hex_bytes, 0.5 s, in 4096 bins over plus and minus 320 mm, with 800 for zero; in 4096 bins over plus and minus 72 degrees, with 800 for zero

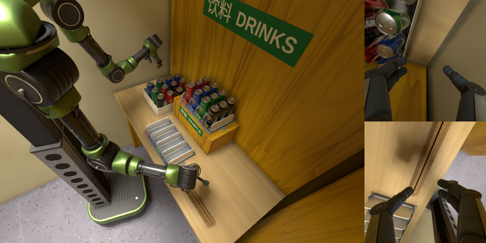R 94 879 329, 0 100 -1, -47 -1 -88, 49, tips 0 -33 145, 12 32 146, -12 33 146. L -162 782 1223, 15 97 21, -79 -1 61, 72, tips 0 45 146, 12 -44 146, -12 -44 147. Base. Camera 1010, 5 77 64, 100 -6 0

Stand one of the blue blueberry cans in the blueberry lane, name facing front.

8098108058008008009BC80080080080080080080080080080F7F47EA7FB7FB8016CA80080080080080080080080080080B8167EF
